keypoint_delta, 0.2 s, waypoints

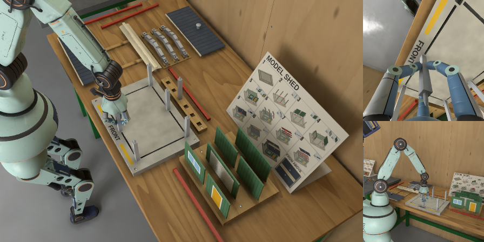R -230 1147 839, 0 100 1, 86 0 51, 12, tips 0 -13 146, 14 8 146, -11 7 146. Base. Camera 1218, 0 81 59, 100 0 0

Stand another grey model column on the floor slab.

R500501500496499498503499502t500498500i502501500m498501500
